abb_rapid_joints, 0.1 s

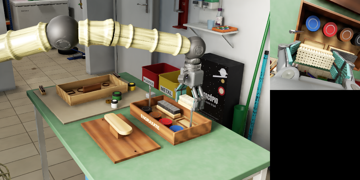R joints 113 30 25 39 -35 -78 -17, 967 -567 109, -2 1 -100, -14 99 1, 94. Torso joints 527. Camera 291 -1533 633, 38 85 -37, 91 -41 0
MoveAbsJ [112.5,30.2,25.2,39.3,-35.2,-78.2,-17.2], vmax, fine, tool0;
g_MoveTo 94.2;
Set_torso [526.7];

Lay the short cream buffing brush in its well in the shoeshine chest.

MoveAbsJ [111.2,30.2,24.8,39.2,-35.2,-76.6,-17.1], vmax, fine, tool0;
g_MoveTo 84.5;
